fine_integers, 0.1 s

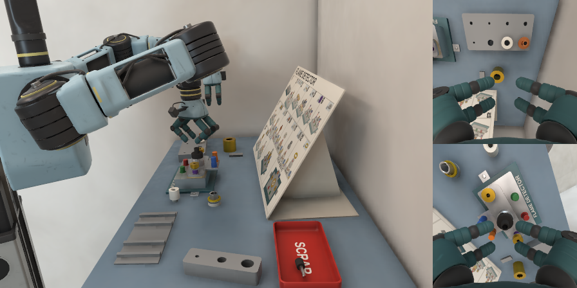R 421 43 115, 0 0 -100, -50 87 0, 28, tips 19 -22 109, 19 22 109, -19 22 109, -19 -22 108. L 590 264 165, 1 0 -100, 44 90 0, 27, tips 18 22 109, 19 -22 109, -19 -22 109, -19 22 109. Base. Camera 82 -861 423, 39 87 -31, 90 -43 -8
42056,4295,11524,8074,-30356,42,2781,1859,-2207,10909,1857,2194,10886,-1857,2228,10908,-1857,-2239,10850,58990,26408,16505,7116,30545,46,2742,1811,2205,10856,1857,-2158,10907,-1857,-2239,10911,-1857,2240,10918,0,0,0

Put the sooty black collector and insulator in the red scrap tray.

42106,4419,11330,8016,-30443,36,2794,1859,-2203,10915,1857,2187,10864,-1857,2250,10884,-1857,-2301,10842,58982,26373,16516,7119,30545,44,2755,1809,2188,10848,1857,-2071,10879,-1857,-2237,10953,-1857,2238,10960,-11,9,0
